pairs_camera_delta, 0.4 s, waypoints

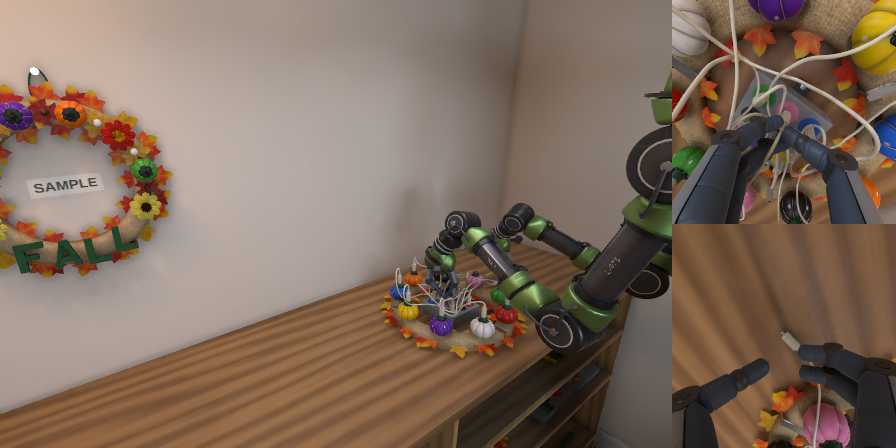R 575 166 1268, 2 94 35, 23 33 -91, 27, tips 0 -23 129, 12 22 130, -12 22 130. L 329 210 1077, 17 94 30, -88 0 48, 0, tips 0 5 144, 12 -9 147, -12 1 143. Base. Camera 630, -3 -95 -31

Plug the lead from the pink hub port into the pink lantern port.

R: position x=+4 y=+17 z=+4 rotation rx=-0.4 ry=-13.9 rz=-4.6 grip=-1 thumb thumb_x=+0 thumb_y=+0 thumb_z=+0 index index_x=+0 index_y=+0 index_z=+0 middle middle_x=+0 middle_y=+0 middle_z=+0 | L: position x=+0 y=+1 z=+0 thumb thumb_x=+0 thumb_y=-22 thumb_z=-13 index index_x=+0 index_y=+22 index_z=-11 middle middle_x=+0 middle_y=+12 middle_z=-7 | base forward=+0 left=+0 turn_left=+0.0
